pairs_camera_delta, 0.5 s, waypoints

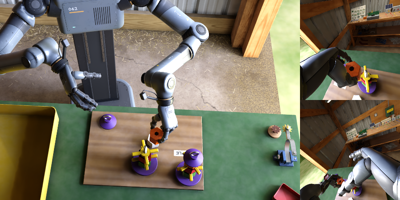R -193 -34 1470, 88 28 39, -9 89 -44, 96, tips 17 -13 122, 29 106 123, 6 107 125, -18 107 121. L 32 133 1648, -35 61 71, -56 -74 36, 30, tips 17 -14 123, 26 -77 125, 6 -45 64, -14 -43 56. Camera 1750, 3 -50 -86

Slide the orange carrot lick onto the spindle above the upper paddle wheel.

R: position x=+0 y=+0 z=+0 rotation rx=+0.0 ry=+0.0 rz=-0.1 | L: position x=-41 y=+25 z=-9 rotation rx=+0.0 ry=-0.8 rz=-1.2 grip=-15 thumb thumb_x=+2 thumb_y=-14 thumb_z=-2 index index_x=-1 index_y=+14 index_z=-2 middle middle_x=+0 middle_y=+0 middle_z=+0 ring ring_x=+0 ring_y=+0 ring_z=+0
